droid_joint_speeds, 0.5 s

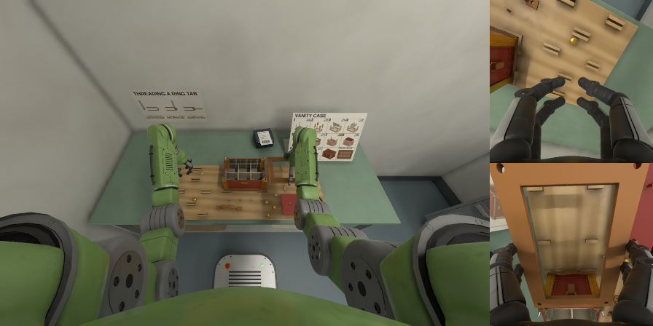R joints 5 22 8 74 133 130 -53, 564 -243 128, 1 0 -100, -100 0 -1, 126, tips 19 -85 139, 18 85 139, -18 85 139, -18 -85 139. L joints 13 -4 58 52 129 135 47, 519 302 187, 0 0 -100, -35 94 0, 19, tips 18 17 147, 18 -18 147, -18 -18 147, -18 17 147. Torso joints 839. Base. Head 0 56. Camera 105 0 873, 56 0 -83, 0 -100 0

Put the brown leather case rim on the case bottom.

[-0.34, -0.01, 0.09, 0.05, -0.16, 0.23, 0.18, 0.00, 0.000, -0.004, 0.000, 0.000, 0.008, 0.000, 0.000, 0.009, 0.000, 0.000, -0.008, 0.000, 0.00, 0.00, 0.00, 0.00, 0.00, 0.00, 0.00, 0.85, 0.000, 0.000, 0.000, 0.000, 0.000, 0.000, 0.000, 0.000, 0.000, 0.000, 0.000, 0.000, 0.000, 0.000, 0.000, 0.000, 0.00, 0.00]
